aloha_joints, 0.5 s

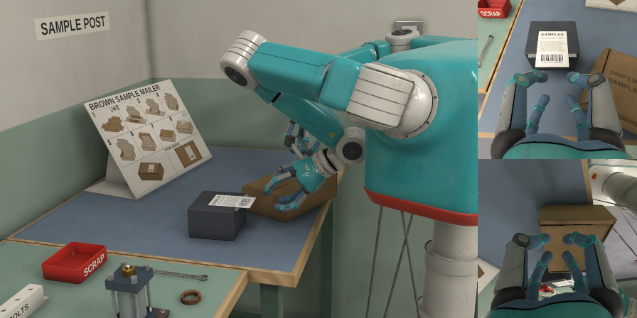R joints 87 38 -82 91 -82 67 112, 466 -46 117, -1 25 -97, -74 65 18, 30, tips 0 -23 123, 20 0 122, 0 20 123, -20 0 122. L joints 101 23 -122 141 -128 106 131, 337 209 92, 70 39 -60, 71 -40 57, 42, tips 0 28 123, 27 0 123, 0 -27 123, -28 0 123. Torso joints 477. Base. Camera -445 1093 554, 68 -67 -30, -71 -70 -4
[1.764, 0.404, -2.121, 2.466, -2.238, 1.845, 2.290, 0.33, 0.000, 0.028, 0.123, 0.027, 0.000, 0.123, 0.000, -0.027, 0.123, -0.028, 0.000, 0.123, 1.523, 0.655, -1.439, 1.596, -1.430, 1.161, 1.951, 0.24, 0.000, -0.023, 0.123, 0.020, 0.000, 0.122, 0.000, 0.020, 0.123, -0.020, 0.000, 0.122, 0.477, 0.000, 0.000, 0.000]

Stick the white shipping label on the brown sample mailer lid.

[1.764, 0.369, -2.165, 2.451, -2.250, 1.852, 2.331, 0.34, 0.000, 0.028, 0.123, 0.028, 0.000, 0.123, 0.000, -0.028, 0.123, -0.028, 0.000, 0.123, 1.523, 0.656, -1.440, 1.598, -1.432, 1.160, 1.947, 0.27, 0.000, -0.024, 0.123, 0.024, 0.000, 0.123, 0.000, 0.024, 0.124, -0.024, 0.000, 0.123, 0.478, 0.000, 0.000, 0.000]
